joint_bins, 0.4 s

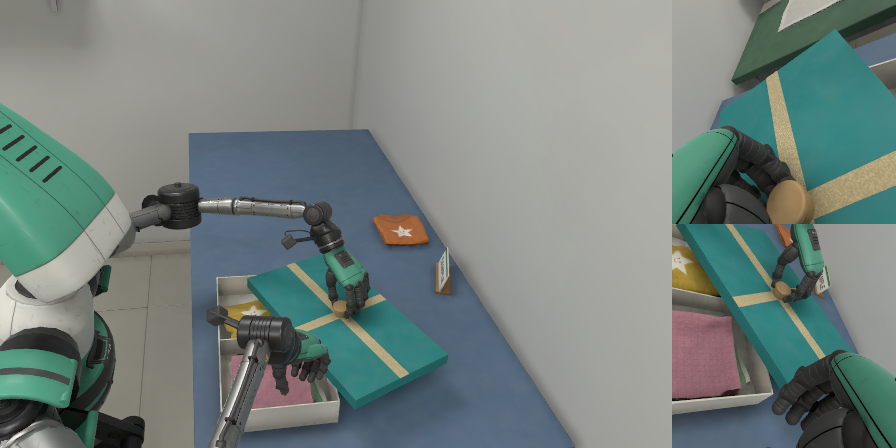R joints 107 59 -82 125 90 -64 18, 443 -81 215, 1 0 -100, 64 77 1, 28, tips 15 25 124, 21 68 125, 4 68 125, -12 68 122, -27 70 110. L joints 84 52 -68 82 100 -64 -35, 604 199 127, 3 -4 -100, -51 86 -5, 25, tips 16 -25 124, 21 -67 126, 4 -63 125, -12 -58 122, -27 -60 109. Torso joints 209. Base. Camera 310 -812 990, 22 83 -52, 98 -21 7

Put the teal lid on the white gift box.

128 128 128 128 128 128 128 73 128 128 128 128 128 128 128 128 128 128 128 128 128 128 128 128 117 134 106 143 109 88 26 128 128 128 128 128 128 128 128 128 128 128 128 128 128 128 128 128 128 128
